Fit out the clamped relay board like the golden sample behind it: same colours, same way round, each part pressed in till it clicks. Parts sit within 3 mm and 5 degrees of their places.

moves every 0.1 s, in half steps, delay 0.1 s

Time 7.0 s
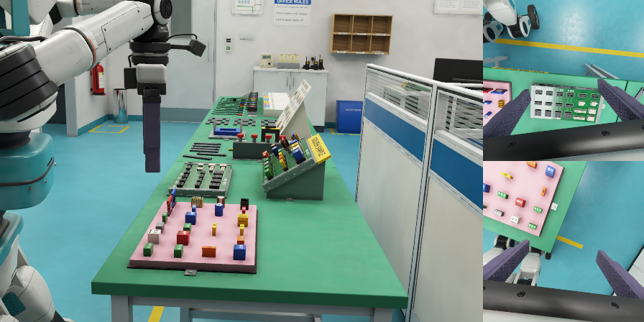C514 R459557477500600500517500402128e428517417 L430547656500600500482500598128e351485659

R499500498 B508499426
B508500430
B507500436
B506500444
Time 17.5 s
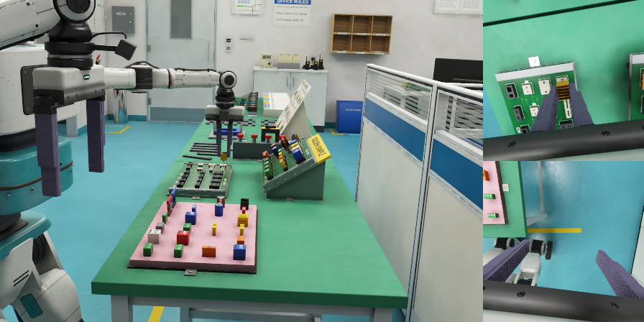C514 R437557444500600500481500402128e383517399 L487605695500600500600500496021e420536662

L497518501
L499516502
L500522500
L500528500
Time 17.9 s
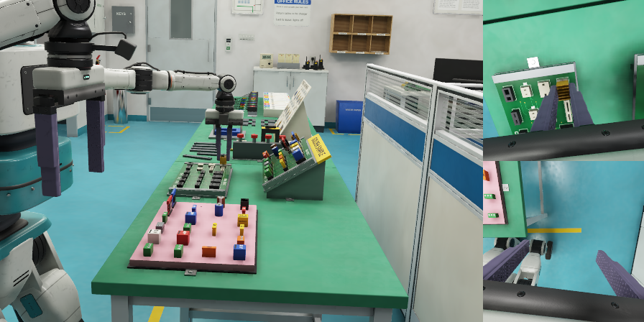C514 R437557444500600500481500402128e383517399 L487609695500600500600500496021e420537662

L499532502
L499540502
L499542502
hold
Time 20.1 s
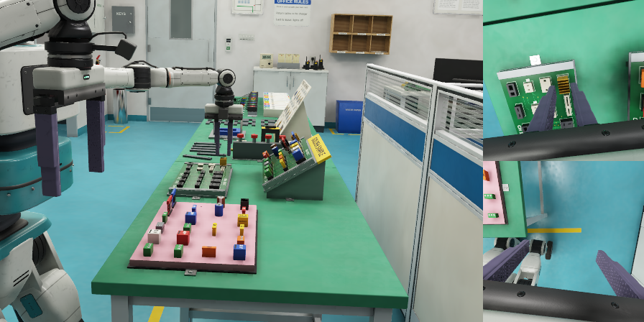C514 R437557444500600500481500402128e383517399 L486601693500600501600500496028e416534664

L474482410
L465494389
L463500377
L464502372
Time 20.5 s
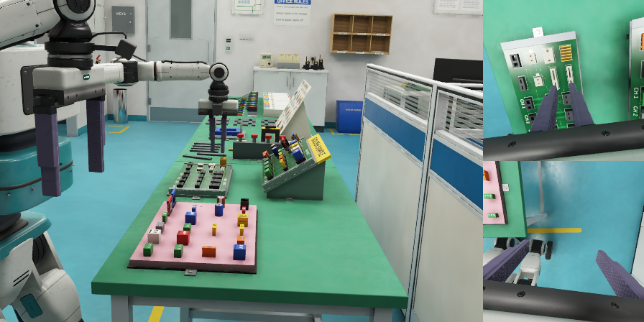C514 R437557444500600500481500402128e383517399 L481597676501600501600499496022e406530667

L464502372496500502500
L464502372
L464502372
L464502372
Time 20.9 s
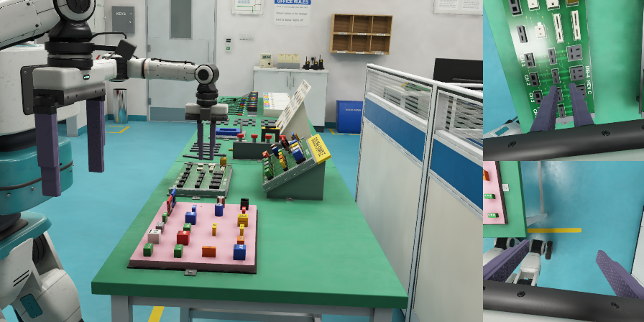C514 R437557444500600500481500402128e383517399 L473597645500600501600500496022e401528668

L464502372
L464502372
L464502372
L465500373e569528478
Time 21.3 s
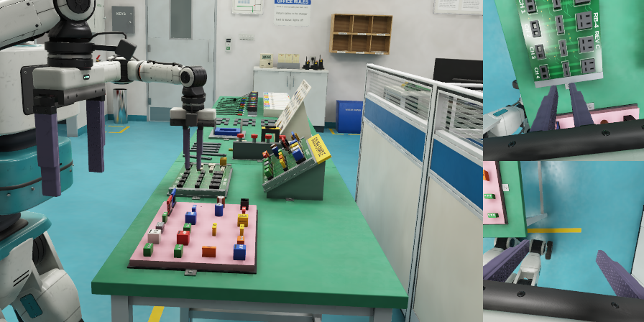C514 R437557444500600500481500402128e383517399 L466597621500600501600500496022e406530667

L469500382e574528472
L470502397e573526466
L477506424
L487510451
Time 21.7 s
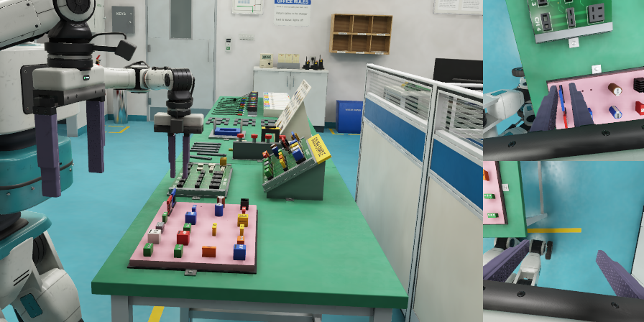C514 R437558444500600500481500402128e383517399 L458598596500600501600500496022e422537661

L493514477
L498514492
L499510497
L500506500
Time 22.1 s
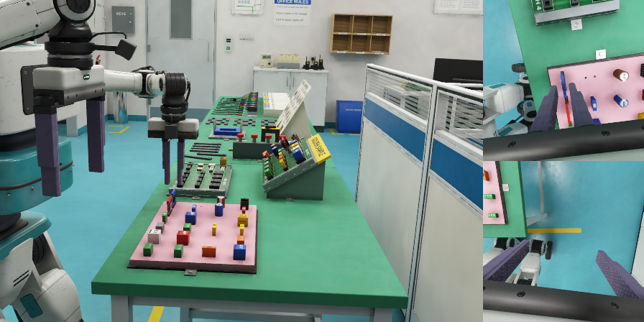C514 R437557444500600500481500402128e383517399 L456600589500600500600500496022e427539658

hold
hold
hold
L500514500500500500493
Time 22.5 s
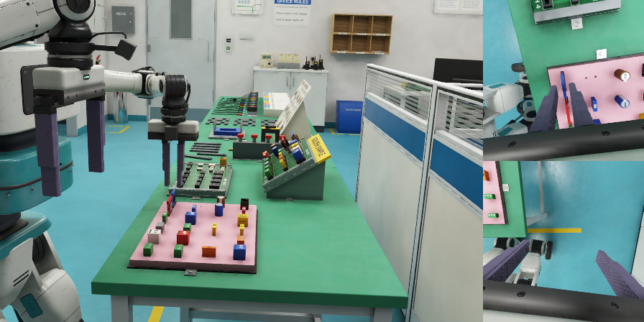C514 R437557444500600500481500402128e383517399 L456601589500600500600500496022e427539658

L500526500
L500528500
L500524500
L500514500
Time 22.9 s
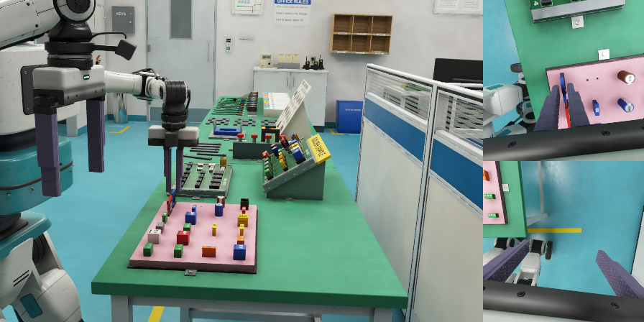C514 R437557444500600500481500402128e383517399 L456606589500600500600500496015e426541658

hold
L500500500
L500500500500500500485
hold
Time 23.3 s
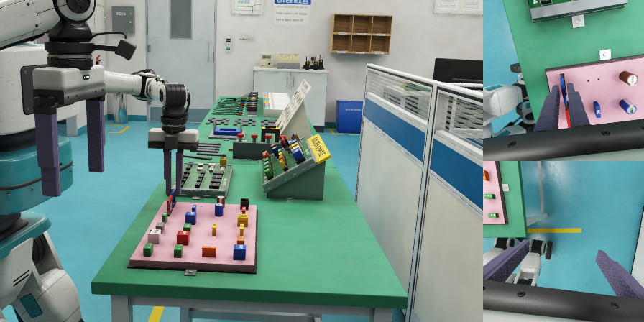C514 R437557444500600500481500402128e383517399 L456607589500600500600500496006e426541658

hold
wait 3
L500490500
L500476500
L502458501
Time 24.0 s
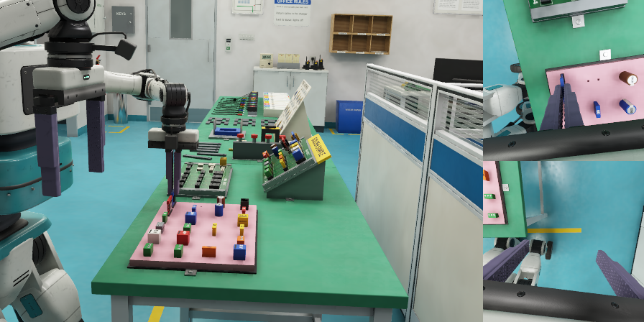C514 R437557444500600500481500402128e383517399 L457605589500600500600500496004e426540658

L501446503
L504442516
L509444533
L519456558
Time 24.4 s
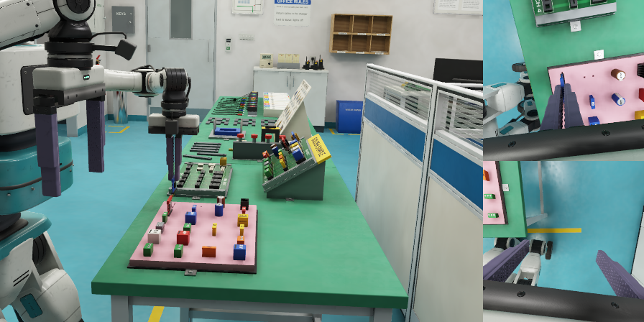C514 R437558444500600500481500402128e383517399 L457594592500600500600500496004e425537659

L527470581
L533484598
L536494609
L538500613
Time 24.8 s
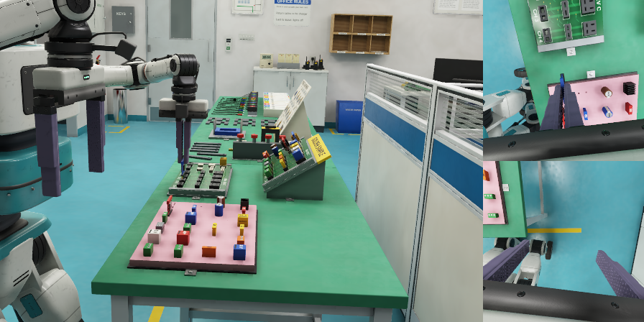C514 R437557444500600500481500402128e383517399 L462588607499600500600501496004e415533664

L538500613
L536500612
L536500612
L538500613
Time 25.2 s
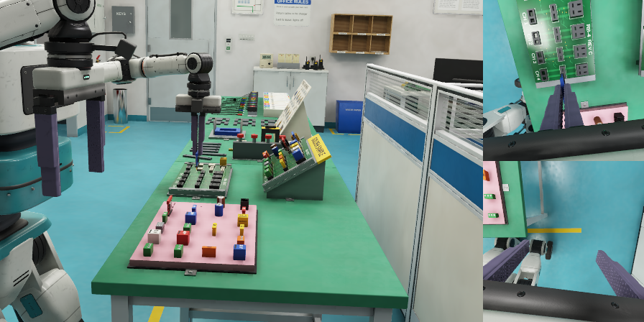C514 R437557444500600500481500402128e383517399 L470588631499600499600501496004e405529667

L538502613
L538502613
L537502610
L538504606
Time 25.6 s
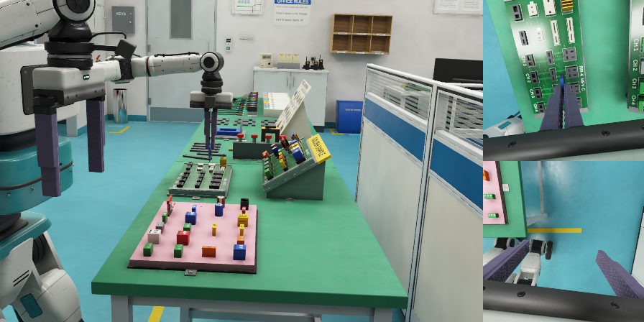C514 R437557444500600500481500402128e383517399 L479588656499600499600501496004e405529667

L536510597
L528522579
L520534556
L512538530
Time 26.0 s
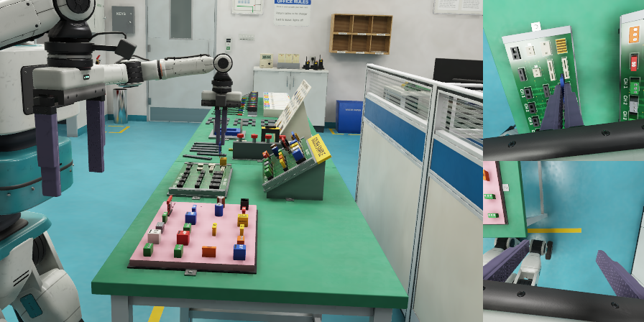C514 R437557444500600500481500402128e383517399 L485591677499600499600501496004e412532665

L507536511
L503530502
L501522498
L501514498
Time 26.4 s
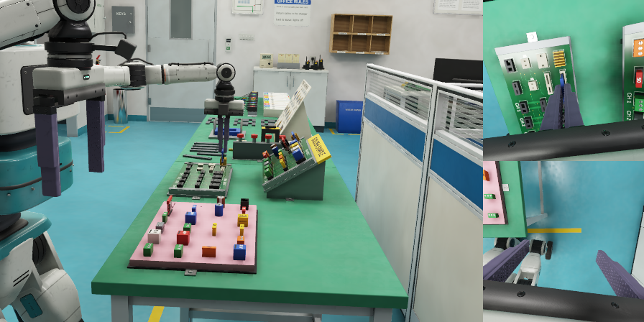C514 R437557444500600500481500402128e383517399 L487599681500600500600500496004e414534664

hold
hold
L500500500
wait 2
L500504500
L498506499501500503500
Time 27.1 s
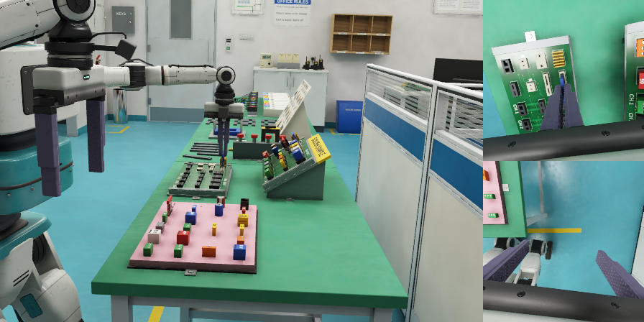C514 R437557444500600500481500402128e383517399 L487600681500600500600500496004e414534664

L499510497
L501514498
L500524500
L500532500e499496502
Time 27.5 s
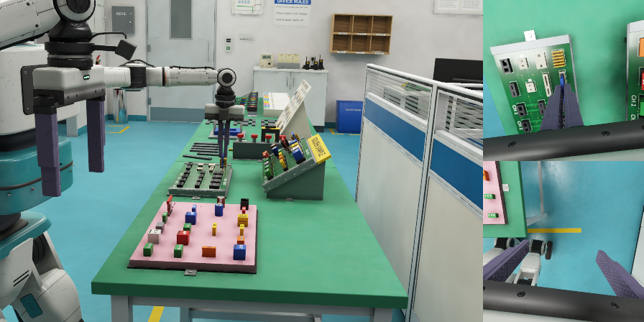C514 R437557444500600500481500402128e383517399 L487602681499600500600501496004e415535664

L500538500
L500540500
L499542502
hold
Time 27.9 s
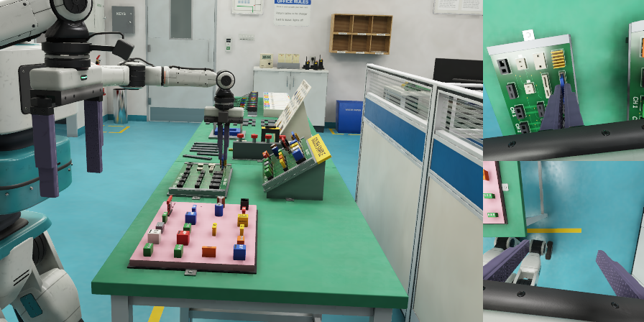C514 R437558443500600500481500402128e383517399 L487604681500600500600500496004e415534664

hold
L500522500
L500504500
L500498500
hold
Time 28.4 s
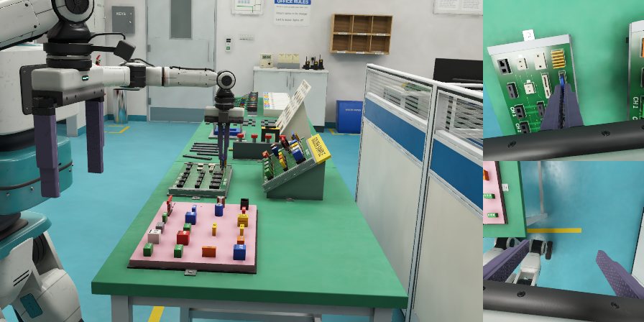C514 R437558444500600500481500402128e383517399 L487604681499600500600501496004e415534664

hold
hold
L499498502500500500510
L499498502500500500508
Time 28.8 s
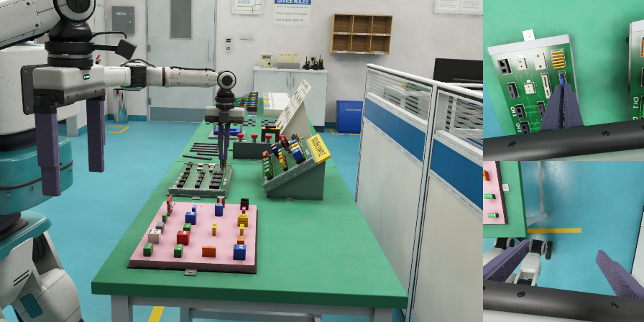C514 R437557444500600500481500402128e383517399 L487604681499600500600501496004e415534664

hold
hold
hold
L501492498
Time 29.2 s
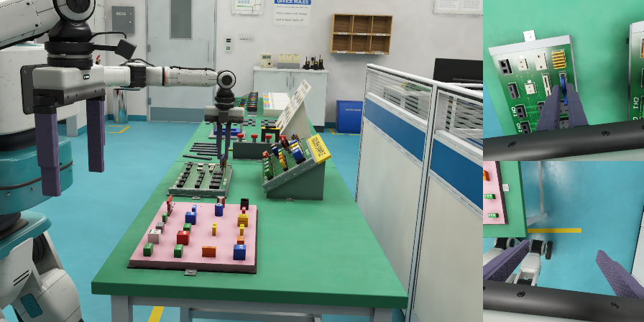C514 R437557444500600500481500402128e383517399 L487603681499600500600501496012e415534664

L499484497
L501476494500498500500
L502474485500494500529
L505482459500486500500
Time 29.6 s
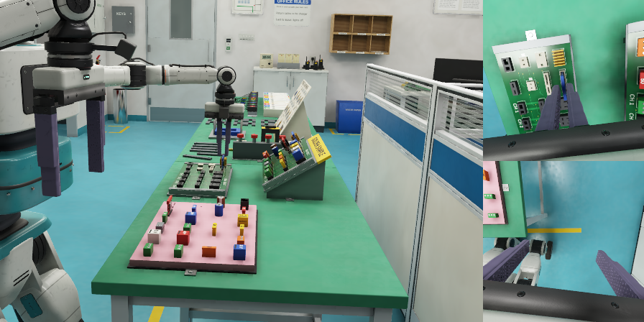C514 R437557444500600500481500402128e383517399 L487599680499600500600501497012e414534664

L509492433500476500500
L513498403500466500500
L516500382500458500500
L518500371500454500500
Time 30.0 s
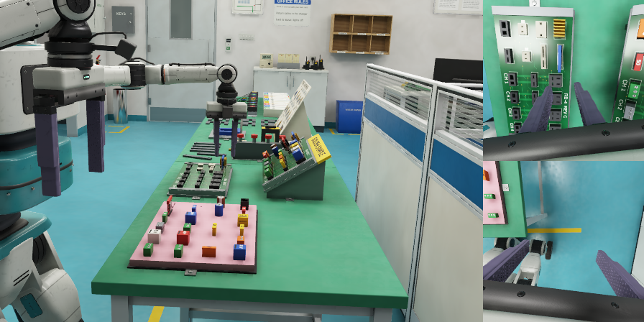C514 R437557444500600500481500402128e383517399 L490597660499600501598501522041e416534664

L517500368497452501500
L517502368497452501500
L518502367500452500500e554514471
L518500367500452500500
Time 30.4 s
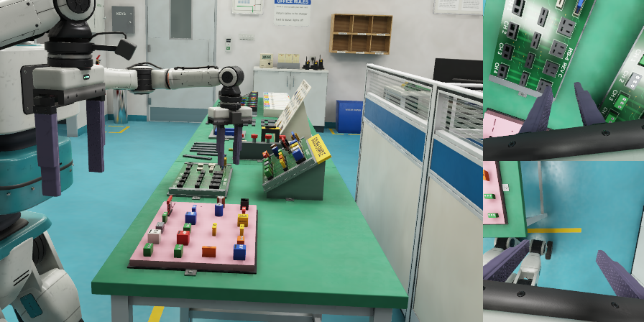C514 R437557444500600500481500402128e383517399 L493598635499600500586501551041e422537661

L518498367498452499500
L518500367498452499500
L519500369500452500500
L517500368500452500500
